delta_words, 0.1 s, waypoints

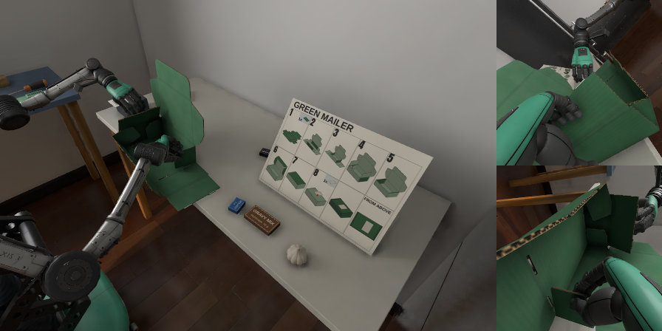R -244 619 740, 52 70 49, -69 0 73, 0, tips 16 43 123, 21 55 125, 6 54 126, -9 34 113, -28 49 109. L -448 562 936, 40 91 -10, -65 36 67, 68, tips 15 -4 124, 21 -85 125, 4 -89 125, -13 -89 121, -28 -91 109. Base. Camera 1477, 1 66 75, 100 -1 0

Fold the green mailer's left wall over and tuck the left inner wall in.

R right 1 down 5 near 1 tipnear 1t505538476i498477488m499485492r498507505l500501500 L right 22 down 25 near 15 tipnear 1 cw 2 tipleft 2 close 48t503460493i499519498m500513499r500505500l500505501 B500500500
